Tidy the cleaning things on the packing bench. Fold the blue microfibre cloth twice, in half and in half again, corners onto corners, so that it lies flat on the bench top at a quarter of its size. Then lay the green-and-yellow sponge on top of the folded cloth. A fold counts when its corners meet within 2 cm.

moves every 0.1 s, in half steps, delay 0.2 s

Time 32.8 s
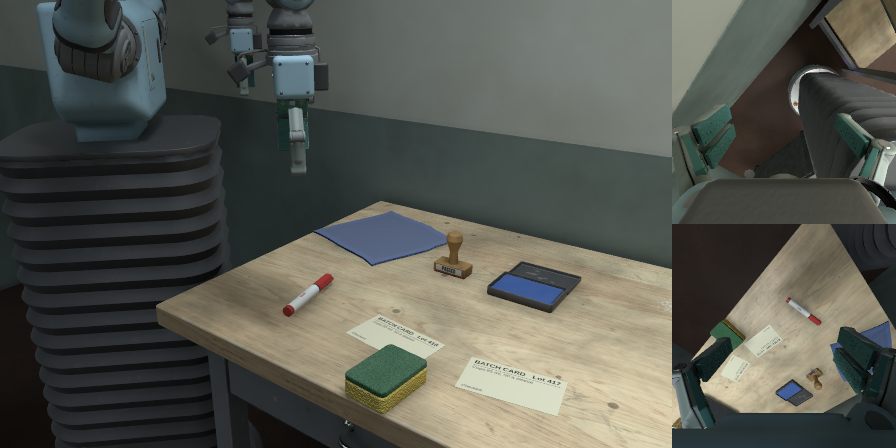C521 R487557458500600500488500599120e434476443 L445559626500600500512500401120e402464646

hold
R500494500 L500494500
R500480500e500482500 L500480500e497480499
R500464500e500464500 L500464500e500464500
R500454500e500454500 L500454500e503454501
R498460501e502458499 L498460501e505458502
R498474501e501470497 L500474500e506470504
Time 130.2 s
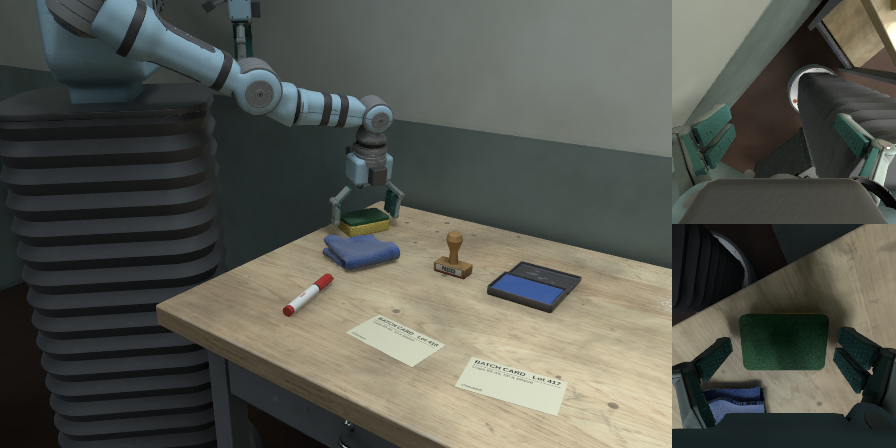C521 R515614551493599515590500544120e466540521 L445541626500600500512500401120e402446646

hold
hold
hold
hold
hold
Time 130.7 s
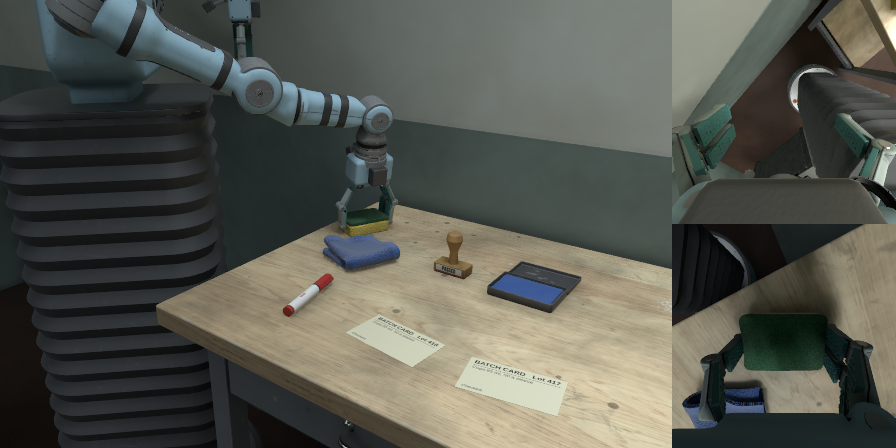C521 R515614551493599515590500544084e466540521 L445541626500600500512500401120e402446646

hold
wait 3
R499478496
R496456491
R495448481
R494454468501498502500
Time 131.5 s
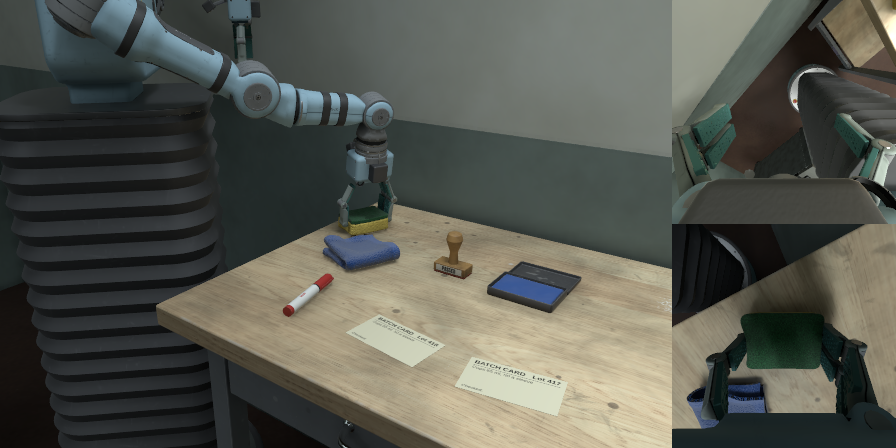C521 R515609550493599515590499544084e463544521 L445541627500600500512500401120e402446646

R494466445501494502500
R492480424499492503500
R491488409499490503500
R491492405499490503500
R494498410499492503500
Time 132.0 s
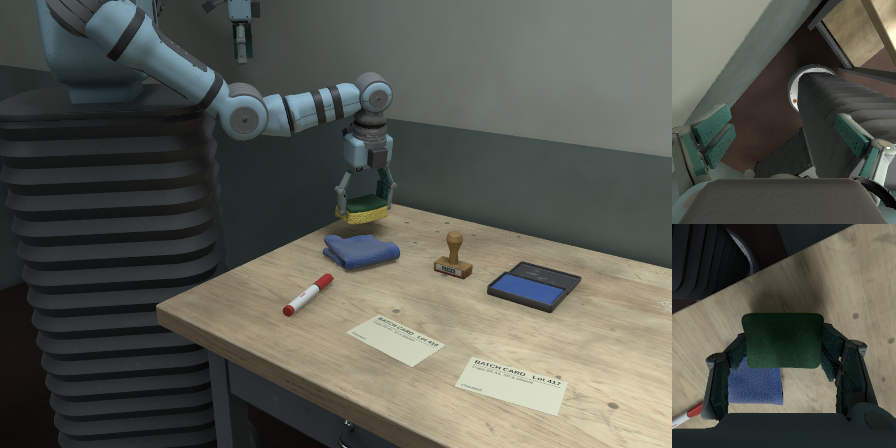C521 R514601535493598516587499549083e460552513 L445541627500600500512500401120e402446647

R493504421499494503500
R494514438
R495520455
R499514475
R500506489
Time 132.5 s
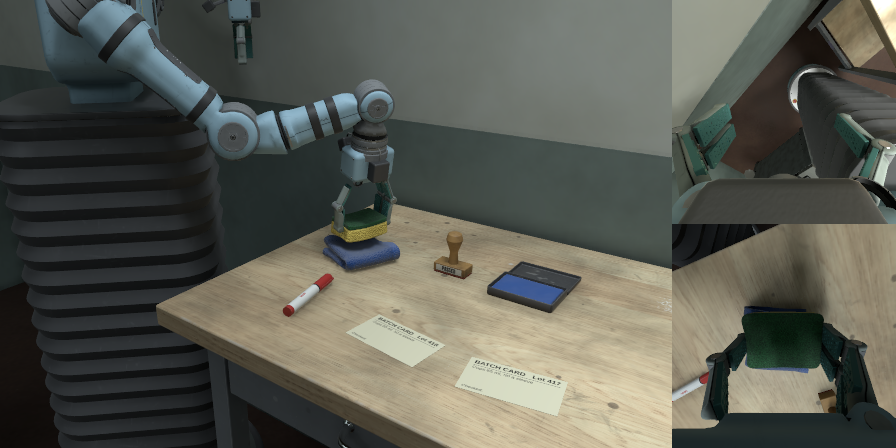C521 R512603517491598516585500552083e458556501 L445541626500600500512500401120e402446647

hold
hold
R500506504
R500514504500498500500
R501518502
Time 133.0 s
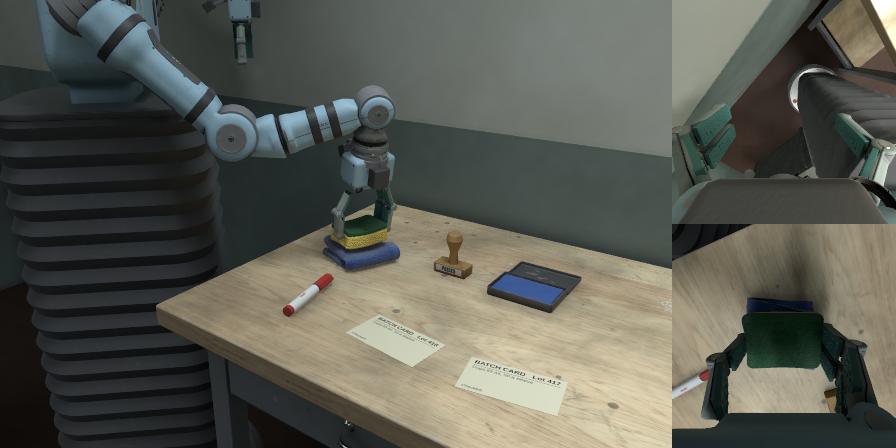C521 R512604515491598515585500552083e458556500 L445541626500600500512500401120e402446646

R503516501
R500514500
R500512500
hold
R500504500
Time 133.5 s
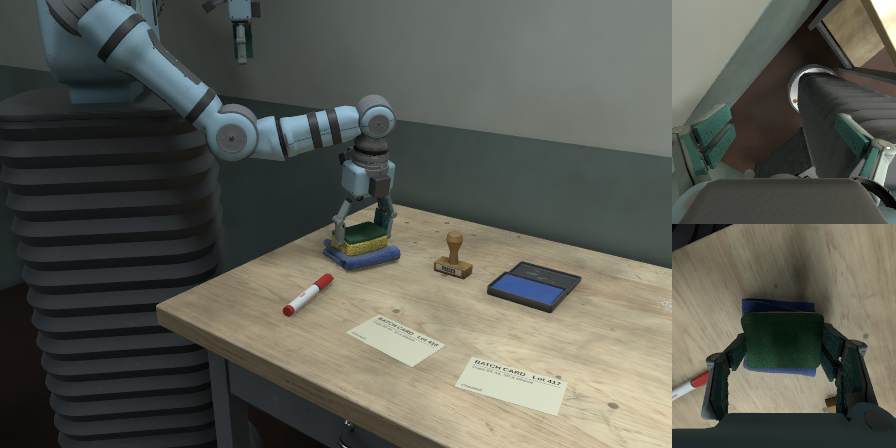C521 R512608516490598515585500553084e458556501 L445541626500600500512500401120e402446646

R500504500
hold
hold
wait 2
R501502497499500498522
R501502497497500499536
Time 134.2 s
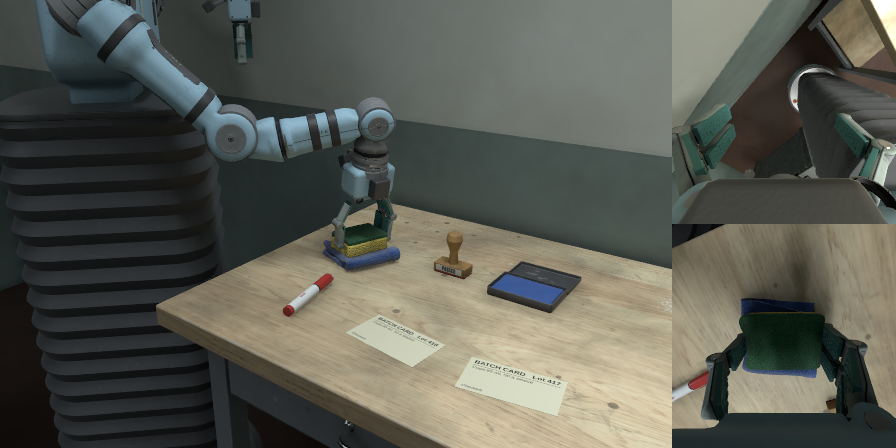C521 R512609516491598515585500553084e458556501 L445541626500600500512500401120e402446646

hold
R500498500
hold
R500498500501500497500
R497492499504500488500
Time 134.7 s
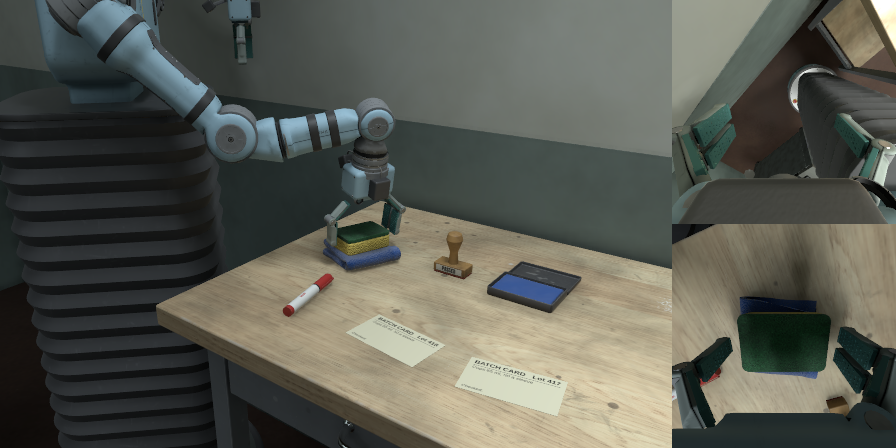C521 R513609516491599514585500553120e458556501 L445541626500600500512500401120e402446646

R497482499505500479500
R496468500505500474500
R493454498506500472500
R493442498507500474500
R495432498505500474500
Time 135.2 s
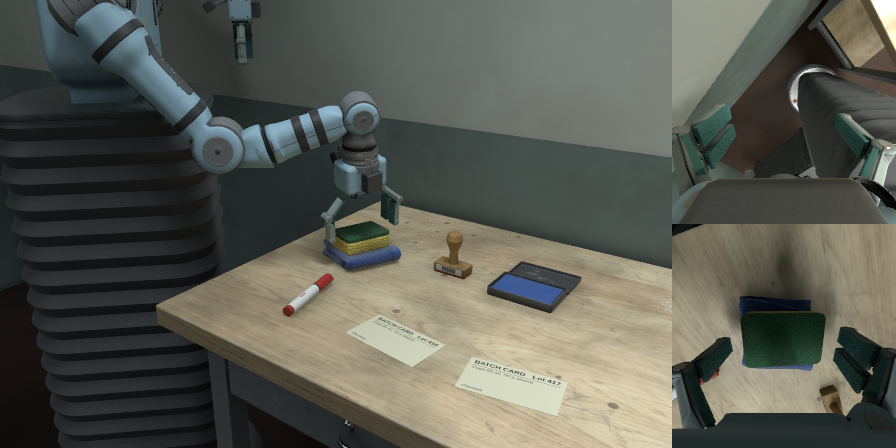C521 R512604515507598517584485553120e449564498 L445541626500600500512500401120e402446646

R492430490505500474500
R487432483505500473500
R485436478503500473500
R484436474501500474500
R484436474501500476500
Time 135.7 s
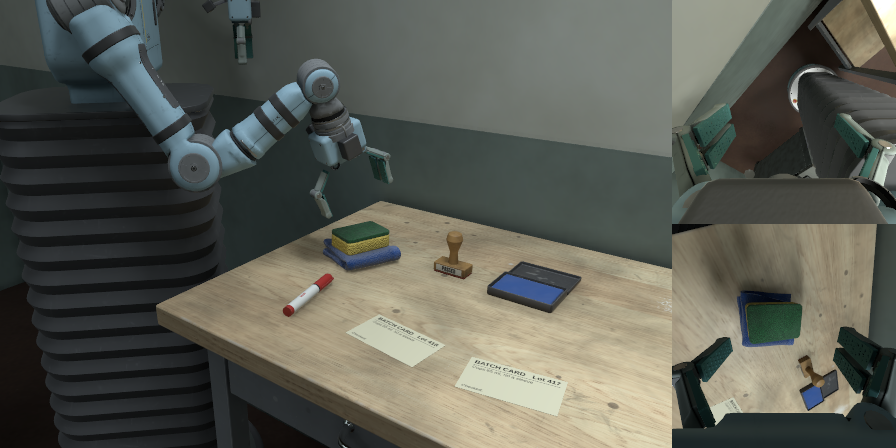C521 R509586513532592521577461551120e441568492 L445541627500600500512500401120e402446646

R484438476501500480500
R490460485500500489500
hold
hold
hold
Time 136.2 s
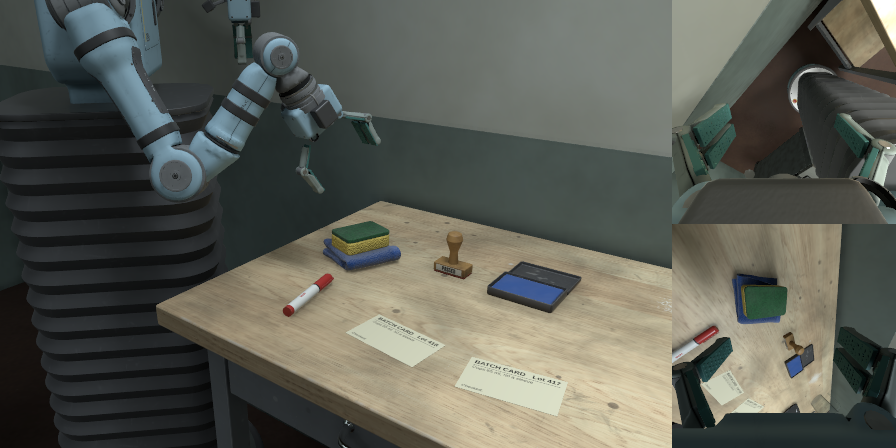C521 R505572507548585522569448551120e439568484 L445541626500600500512500401120e402446646

hold
hold
hold
hold
hold
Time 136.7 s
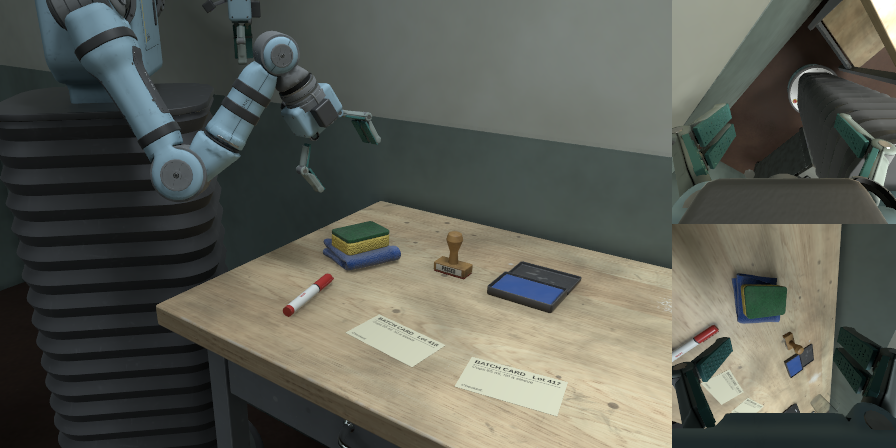C521 R506572508548585522569449551120e440568484 L445541626500600500512500401120e402446646

hold
hold
hold
hold
hold
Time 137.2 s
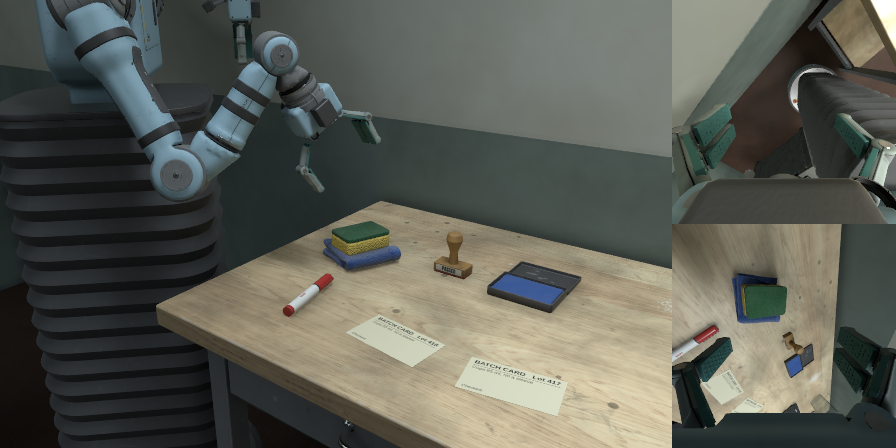C521 R506572508547585522569449551120e440568484 L445541626500600500512500401120e402446646

done
